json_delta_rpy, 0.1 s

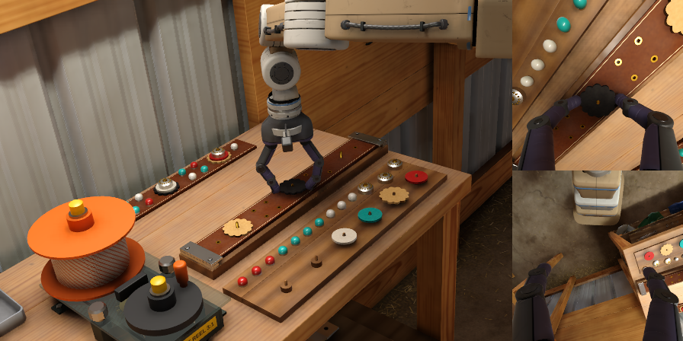R 284 16 304, 0 0 -100, 0 100 0, 126, tips 0 -74 146, 0 74 147. L 428 470 43, -1 0 -100, 36 93 0, 46, tips 0 32 146, 0 -31 146. Base. Camera -618 887 717, 83 -28 -49, -37 -92 -11

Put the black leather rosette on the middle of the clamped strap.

{"left": {"grip": 0.25, "thumb": {"thumb_x": 0.0, "thumb_y": 4.5, "thumb_z": 1.0}, "index": {"index_x": 0.0, "index_y": -5.5, "index_z": 1.0}}}
